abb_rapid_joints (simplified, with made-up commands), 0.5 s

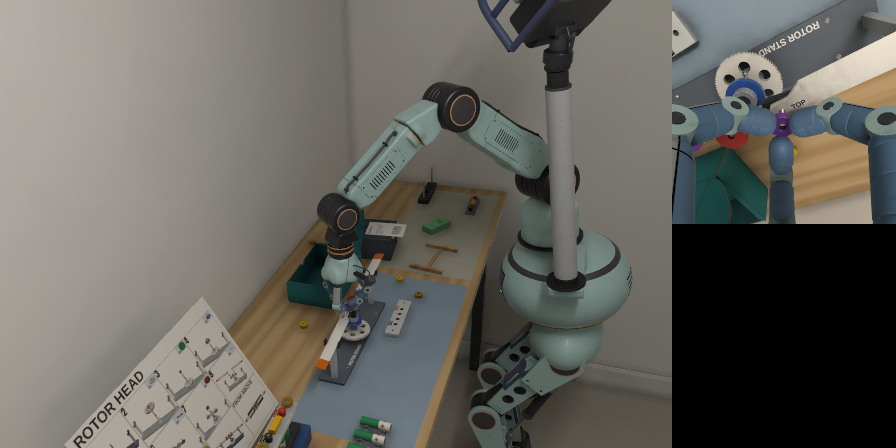R joints -46 38 83 -7 53 17, 384 420 130, 0 1 -100, 83 55 0, 12, tips 0 -15 132, 11 6 132, -14 5 133. Torso joints 271. Base. Camera -67 1576 1040, 32 -81 -48, -94 -34 -6
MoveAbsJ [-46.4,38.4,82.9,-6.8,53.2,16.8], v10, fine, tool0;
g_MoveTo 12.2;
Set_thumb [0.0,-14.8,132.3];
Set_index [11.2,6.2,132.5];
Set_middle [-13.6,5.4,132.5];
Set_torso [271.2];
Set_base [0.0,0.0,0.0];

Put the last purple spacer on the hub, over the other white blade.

MoveAbsJ [-46.3,39.2,83.5,-7.0,51.8,16.9], v30, fine, tool0;
g_MoveTo 0.0;
Set_thumb [0.0,-10.9,129.9];
Set_index [6.1,3.3,129.2];
Set_middle [-7.6,3.3,128.5];
